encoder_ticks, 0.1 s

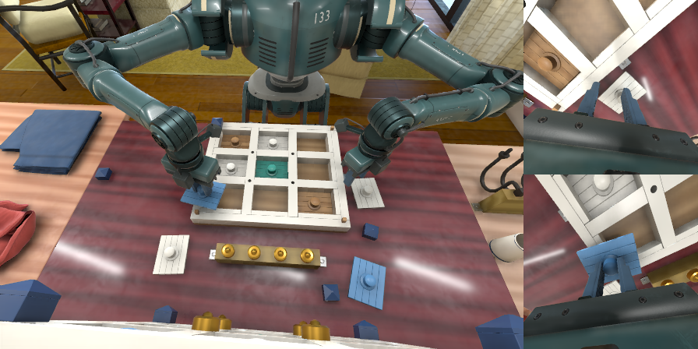R joints 93 48 -91 103 -88 91 -107, 460 -209 94, 1 -1 -100, 29 96 0, 23. L joints 79 49 -78 119 85 -97 105, 391 180 71, 0 0 -100, -59 81 0, 38. Torso joints 330. Base. Camera 732 -32 599, -54 -5 -84, -7 100 -2
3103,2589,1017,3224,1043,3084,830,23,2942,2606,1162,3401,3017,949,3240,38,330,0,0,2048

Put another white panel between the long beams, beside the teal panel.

3086,2535,1016,3238,1032,3069,786,0,2923,2677,1166,3391,3005,965,3161,38,330,0,0,2048
